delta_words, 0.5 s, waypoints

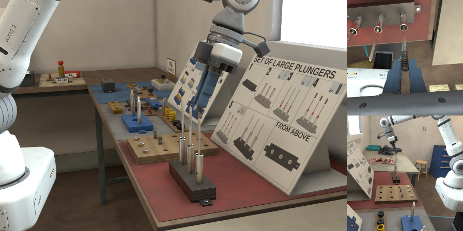R 54 180 790, -36 93 -11, 29 0 -96, 11. Camera 392, 0 26 97, 100 2 0

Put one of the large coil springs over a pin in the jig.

R down 83 tipaway 0 close 11
